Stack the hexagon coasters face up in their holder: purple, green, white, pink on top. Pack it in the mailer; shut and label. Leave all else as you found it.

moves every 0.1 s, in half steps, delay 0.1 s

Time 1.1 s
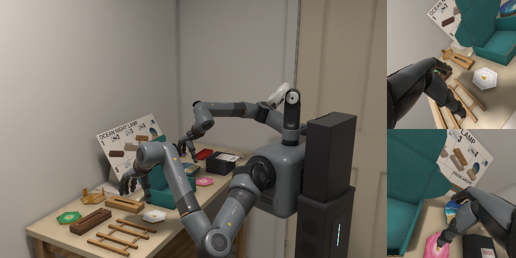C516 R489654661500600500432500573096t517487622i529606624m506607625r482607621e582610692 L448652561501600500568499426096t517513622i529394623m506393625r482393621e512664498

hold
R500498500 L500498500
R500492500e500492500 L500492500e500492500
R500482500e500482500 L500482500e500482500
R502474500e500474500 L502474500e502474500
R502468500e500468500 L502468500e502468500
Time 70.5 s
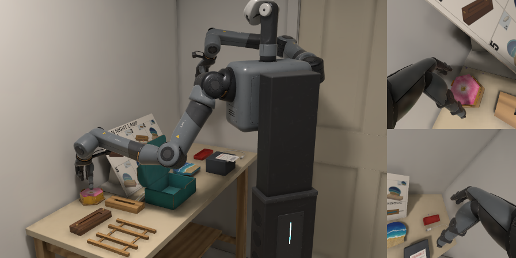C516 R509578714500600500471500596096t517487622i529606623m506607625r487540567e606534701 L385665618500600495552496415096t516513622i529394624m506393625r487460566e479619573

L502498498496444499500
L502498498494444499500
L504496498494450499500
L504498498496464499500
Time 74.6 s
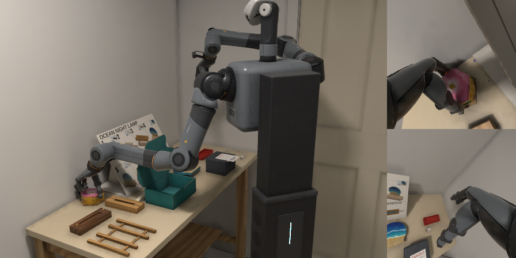C516 R509578714500600500471500596096t517487622i529606623m506607625r487540567e606534701 L387679618506600492590492457086t515506623i529399625m506408625r487460560e489626583

L500492500
L498488500t505465501r500499499
L500484500
L500488500
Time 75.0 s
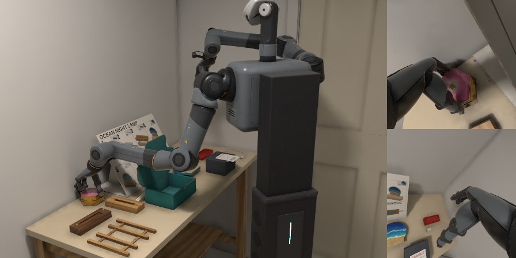C516 R509578714500600500471500596096t517487622i529606623m506607625r487540567e606534701 L386678618506600492590491457086t515506623i529399625m506408625r487458557e489626584

L500494500
hold
hold
hold
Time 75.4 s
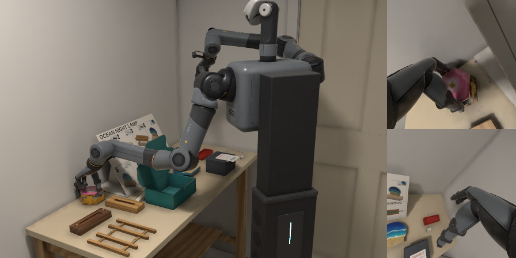C516 R509578714500600500471500596096t517487622i529606623m506607625r487540567e606534701 L386677618506600492590491457082t517503624i528401626m506409625r487458557e489626584

L502494500
L502478500
L504460498
L514448484500504502500t502468500i499513502m500507499r500499499
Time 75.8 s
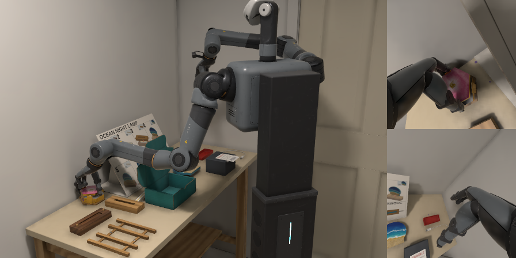C516 R509578714500600500471500596096t517487622i529606623m506607625r487540567e606534701 L387675618506600492590492457082t517503623i528401626m506408625r487458557e489626584

L532448468502508502500
L554458445502514500500
L569468427502518500500
L576474418502520502500e566478397
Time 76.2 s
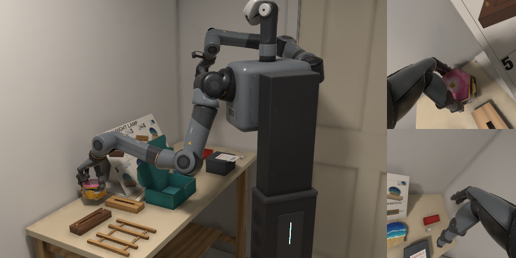C516 R509578714500600500471500596096t517487622i529606623m506607625r487540567e606534701 L393665612504600493587493452082t516503623i528401626m506407625r486457556e495627576

L577476420504522501500e562452369
L579476422504524499500e563440377
L581476423504524498500e571446410
L583478425504524498500e576450434
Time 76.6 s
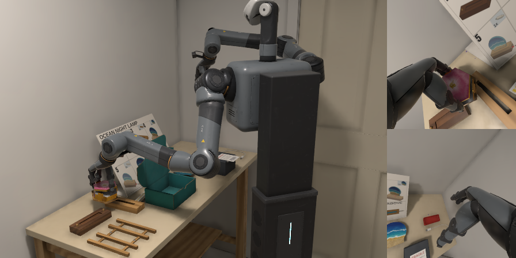C516 R509578714500600500471500596096t517487622i529606623m506607625r487540567e606534701 L410660595502600494578495438082t516503623i528401626m506407625r486457556e510618552

L584478427504526499500e578450448
L586478431506530499500
L588478434506532499500
L588478443506538499500t505468500m500509499
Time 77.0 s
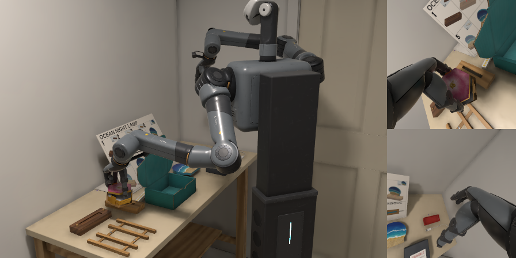C516 R509578714500600500471500596096t517487622i529606623m506607625r487540567e606534701 L428655579500600497564497423082t515503623i528401626m506407625r486457556e527607540

L585482453504544499500
L573486471504552499500e529468486
L561490488502560498500e505492495
L551494504500564498500e487496492
